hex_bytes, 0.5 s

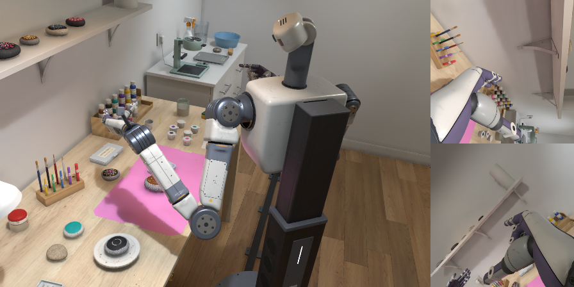R 192 604 1613, -79 -11 -60, -55 -27 79, 72, tips 15 -12 123, 15 106 124, 6 44 74, -10 40 66, -22 39 60. L -276 628 1251, 1 -17 99, 90 -42 -9, 96, tips 15 12 123, 21 -106 124, 4 -106 125, -13 -107 122, -28 -104 102. Base. Camera 1030, 4 51 86, 100 -8 0

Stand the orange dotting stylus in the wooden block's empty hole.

80080080080080080040A80080080080080080080080080080080080080080080080080080080080080000080080080080080080080080080080080080080080080080F7F28D9
